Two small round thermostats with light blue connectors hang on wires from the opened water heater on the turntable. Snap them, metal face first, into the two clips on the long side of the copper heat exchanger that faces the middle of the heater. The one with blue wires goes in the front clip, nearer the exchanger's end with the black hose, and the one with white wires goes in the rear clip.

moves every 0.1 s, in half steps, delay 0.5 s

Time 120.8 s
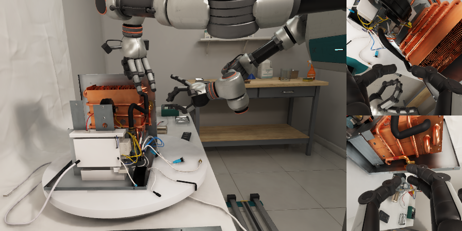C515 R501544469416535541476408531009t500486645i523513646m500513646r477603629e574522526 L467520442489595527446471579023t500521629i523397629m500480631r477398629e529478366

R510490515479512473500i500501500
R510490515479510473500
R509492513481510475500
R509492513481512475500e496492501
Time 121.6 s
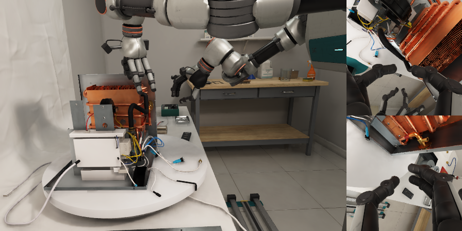C515 R508540476445577533451439562016t500482645i523516647m500516646r477603629e576523528 L467520442489595527446471579023t500521629i523397629m500480631r477398629e529478366

R506492513478512474500e496478517
R506494513479510473500e494476518
R506494513478510472500e494472521
R505494515478510472500e496470522
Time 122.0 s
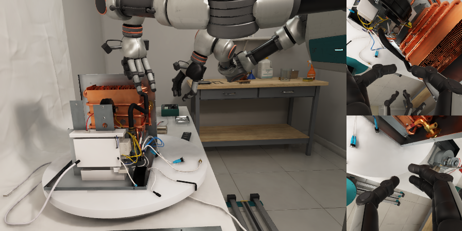C515 R510539479464590524447459574016t500482645i523516647m500516646r477603629e574518531 L467520442489596527446471579023t500521629i523397629m500480631r477398629e529478366

R503496513478510474500e497470524
R505496512478510474500t500499500m500501500e497470524
R503496513479510473500e498470523
R502496511478510474500e499470520
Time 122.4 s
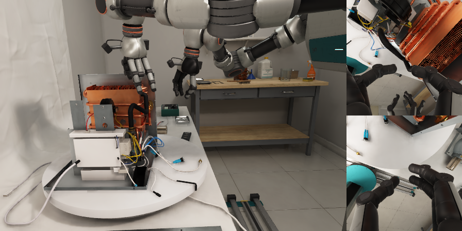C515 R512537481485598510448483584016t500482645i523517647m500516646r477603629e572513535 L467520442489595527446471579023t500521629i523397629m500480631r477398629e529478366

R502498511478512474500e499470520
R502500511479512473500e499472517
R499498508486506483500e498482510
R500498506495502494500
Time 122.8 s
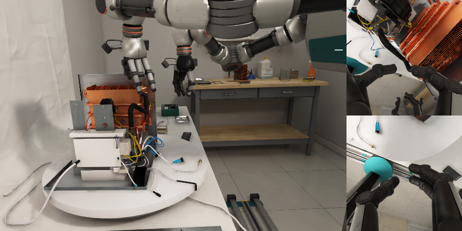C515 R513537484506600494454508588017t500482645i523517647m500517646r477603629e572506540 L467520442489596527446471579023t500521629i523397629m500480631r477398629e529478366

hold
R502500499
hold
hold
